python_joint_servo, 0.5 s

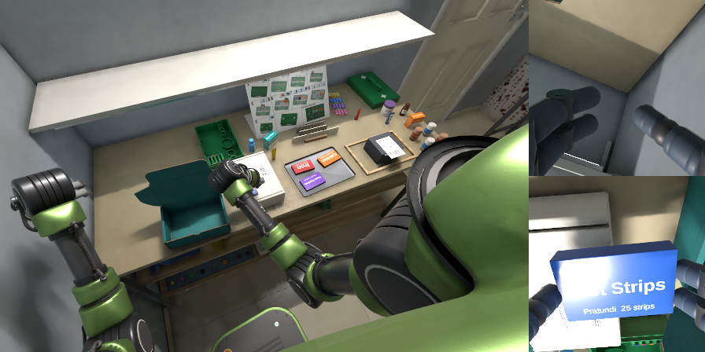R joints -14 7 99 -43 -100 -76, 554 -193 930, 29 -1 -96, 8 100 1, 80, tips 0 -49 145, 12 48 146, -12 48 146. L joints 0 17 115 -34 -100 -80, 641 268 1123, 64 -9 -76, -12 97 -22, 25, tips 0 21 145, 12 -20 147, -12 -21 147. Torso joints 716. Base. Head -28 55. Camera 98 -33 1710, 50 -27 -82, -47 -89 0
right.servo_j([-0.239, 0.123, 1.720, -0.753, -1.754, -1.322])
right.gripper.move(0.080)
right.move_thumb(0.000, -0.049, 0.145)
right.move_index(0.012, 0.048, 0.146)
right.move_middle(-0.012, 0.048, 0.146)
left.servo_j([0.000, 0.291, 2.013, -0.593, -1.750, -1.405])
left.gripper.move(0.025)
left.move_thumb(0.000, 0.021, 0.145)
left.move_index(0.012, -0.020, 0.147)
left.move_middle(-0.012, -0.021, 0.147)
torso.move(0.716)
base.move(0.000, 0.000, 0.000)
head.move(-0.484, 0.962)

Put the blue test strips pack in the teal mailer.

right.servo_j([-0.536, 0.298, 1.447, -0.777, -1.873, -0.971])
right.gripper.move(0.065)
right.move_thumb(0.000, -0.042, 0.145)
right.move_index(0.012, 0.042, 0.146)
right.move_middle(-0.012, 0.042, 0.147)
left.servo_j([0.000, 0.290, 2.014, -0.591, -1.750, -1.405])
left.move_thumb(0.000, 0.021, 0.146)
left.move_index(0.012, -0.021, 0.148)
